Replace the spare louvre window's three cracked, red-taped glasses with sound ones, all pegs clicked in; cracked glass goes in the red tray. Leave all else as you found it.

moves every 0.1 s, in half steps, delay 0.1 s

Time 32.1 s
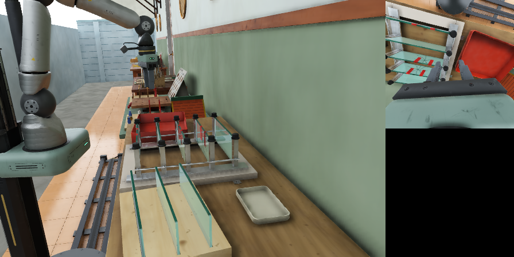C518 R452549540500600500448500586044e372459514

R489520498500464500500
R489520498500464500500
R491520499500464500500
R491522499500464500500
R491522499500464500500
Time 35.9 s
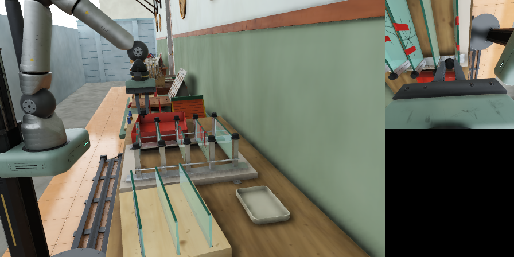C518 R451570520499600500401499483021e378460509

R564500413
R564502413
R563502415
R564500413
R564500413
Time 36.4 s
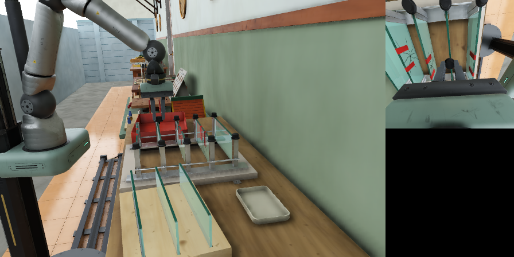C518 R469570496499600500401499483021e393466501

R563500415
R565500416
R566500414
R564500413
R564500413
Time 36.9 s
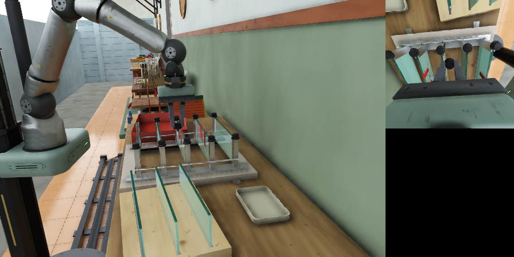C518 R487570472499600500401499483021e408476490

R563500415
R565502416
R564506413
R561522418
R556542426
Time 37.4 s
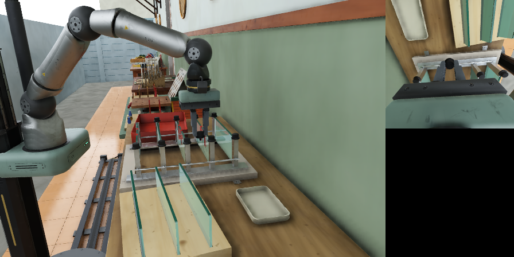C518 R506572445499600501401499483021e423495477

R542570448
R525594468
R511602486
R505604496
R502596501
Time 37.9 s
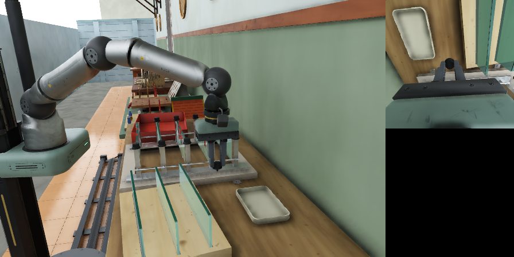C518 R512594437499600500401499483021e432513471

R499582502
R499558502
R500534500
R500516500
R500508500
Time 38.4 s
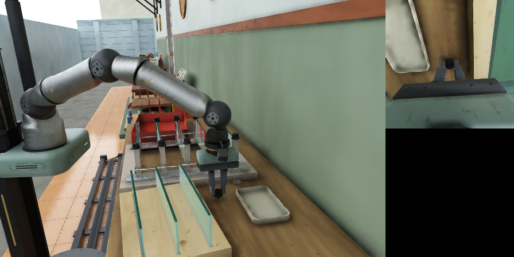C518 R512611437500600500401500483021e434519470

R500504500
hold
hold
R500502500500500500516
hold
hold
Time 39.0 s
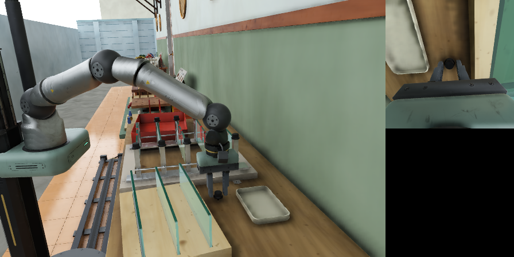C518 R512612437500600500401500483037e434520470

hold
R500484500
R500460500
R500432500
R500410500
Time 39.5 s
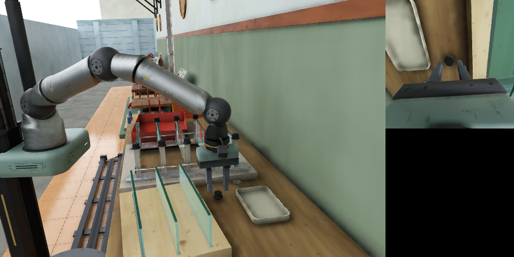C518 R512601437500600500401500483037e433515470

R497400501
R494398501
R480406509500500500508
R459416519
R437436529
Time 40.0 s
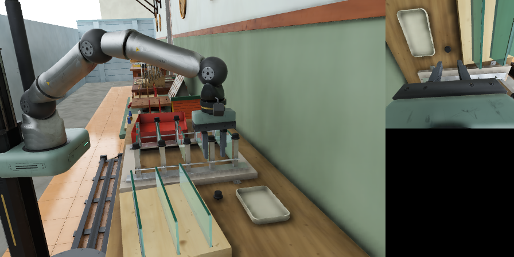C518 R507577439500600500401500483045e425500473

R419464534
R409484539
R405494542
R407500543
R408502541
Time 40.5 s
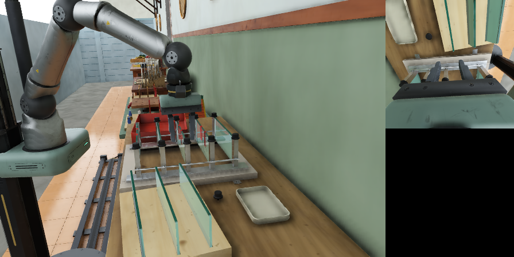C518 R480572451501600500401501483045e405477481

R405500542
R405500542
R408500541
R412502539
R426516531
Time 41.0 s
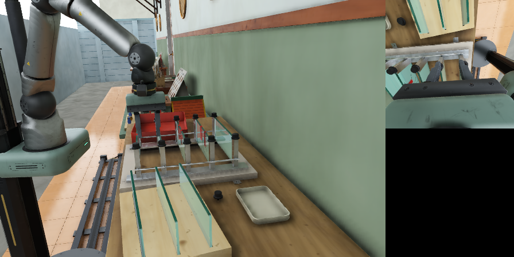C518 R457572462501600500401500483045e386465491

R451536521
R474542512
R490536505
R499524502
R500512500
